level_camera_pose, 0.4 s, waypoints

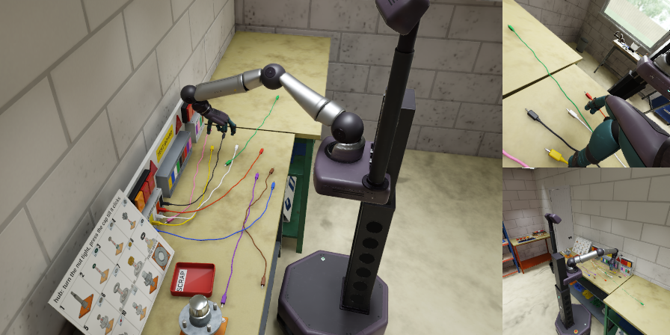R -132 1103 1647, 0 99 10, 100 0 1, 89, tips 15 -5 125, 23 99 126, 6 99 125, -10 40 66, -22 39 59. Base. Camera 2070, 0 62 78, 100 0 0
R467776662500599510600500501089t500500500i500500500m500500500r500500500l500500500 B500500500

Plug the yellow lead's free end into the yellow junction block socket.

R465793663501599510600500496088l501500500
